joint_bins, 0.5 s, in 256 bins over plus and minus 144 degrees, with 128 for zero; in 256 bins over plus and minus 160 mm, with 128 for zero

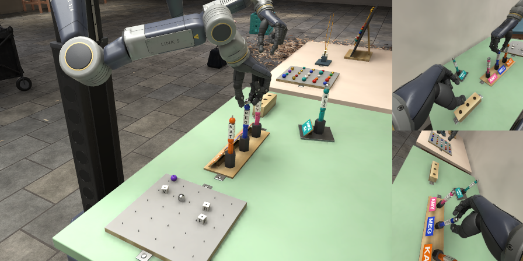R joints 23 41 -57 79 52 -70 -32, 521 -20 146, 0 -1 -100, 44 90 -1, 21, tips 15 29 125, 24 65 126, 6 65 126, -10 41 65, -21 40 59. L joints 68 24 -35 95 62 -92 -30, 451 302 205, 1 -41 -91, -93 33 -15, 18, tips 15 -23 124, 15 -71 126, 6 -43 74, -10 -40 66, -21 -39 59. Torso joints 704. Base. Camera 824 -792 487, -45 76 -47, 86 51 0

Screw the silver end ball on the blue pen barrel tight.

116 142 130 102 150 112 82 56 128 128 128 128 128 128 128 128 128 128 127 129 128 128 128 128 128 128 128 128 128 128 48 128 128 128 128 128 128 128 128 128 128 128 128 128 128 128 128 128 128 128
